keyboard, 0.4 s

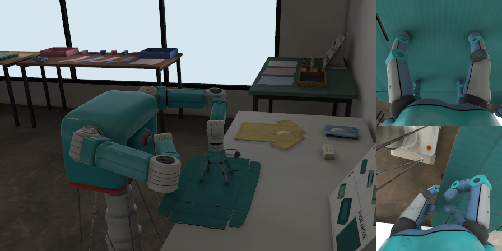R -112 771 1301, 2 100 -1, 67 -2 -74, 9, tips 0 -2 125, 19 0 91, 0 20 91, -19 0 91. L 88 769 1415, 0 100 -1, 47 0 -88, 126, tips 0 73 123, 74 0 123, 0 -74 123, -73 0 123. Base. Camera 781, -1 35 94, 100 4 0

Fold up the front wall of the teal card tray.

R> d1 r3 x9 thumb 0 3 -1 L> x7 middle 0 1 0
